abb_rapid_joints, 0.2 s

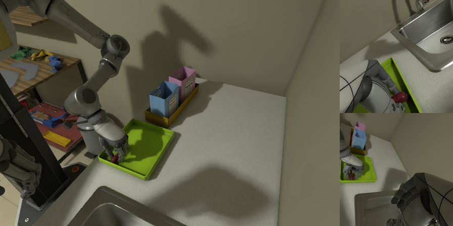R joints 35 61 -27 127 69 -73 14, 579 -240 271, 0 0 -100, 70 71 0, 31, tips 15 27 134, 25 74 136, 6 74 135, -11 75 132. L joints 41 32 -79 108 7 -77 92, 553 31 20, 0 -8 -100, -100 1 0, 9, tips 16 -32 134, 16 -67 136, 7 -47 77, -11 -44 69. Torso joints 916. Base. Camera 929 -298 607, -33 69 -64, 91 42 -1
T_ROB_R: MoveAbsJ [35.3,61.2,-27.5,126.9,68.6,-73.1,14.0], vmax, fine, tool0;
T_ROB_R: g_MoveTo 30.8;
T_ROB_R: Set_thumb [14.7,27.2,134.1];
T_ROB_R: Set_index [24.6,74.4,135.6];
T_ROB_R: Set_middle [6.4,74.1,135.0];
T_ROB_R: Set_ring [-11.4,74.8,131.5];
T_ROB_L: MoveAbsJ [40.5,31.8,-78.6,108.1,7.4,-76.9,91.9], vmax, fine, tool0;
T_ROB_L: g_MoveTo 8.7;
T_ROB_L: Set_thumb [15.5,-32.3,134.4];
T_ROB_L: Set_index [16.5,-67.2,135.6];
T_ROB_L: Set_middle [7.0,-47.2,76.8];
T_ROB_L: Set_ring [-11.1,-43.8,68.6];
Set_torso [915.6];
Set_base [0.0,0.0,0.0];

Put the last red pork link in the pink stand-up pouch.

T_ROB_R: Set_thumb [14.5,27.6,134.1];
T_ROB_R: Set_middle [6.4,73.7,135.0];
T_ROB_R: Set_ring [-11.4,74.3,131.5];
T_ROB_L: MoveAbsJ [40.6,31.9,-78.5,108.3,7.6,-77.0,91.7], vmax, fine, tool0;
T_ROB_L: g_MoveTo 5.0;
T_ROB_L: Set_thumb [15.5,-35.4,133.4];
T_ROB_L: Set_index [16.3,-65.1,134.7];
T_ROB_L: Set_middle [6.9,-47.0,77.0];
T_ROB_L: Set_ring [-11.1,-43.8,68.3];
Set_base [0.0,0.1,0.0];
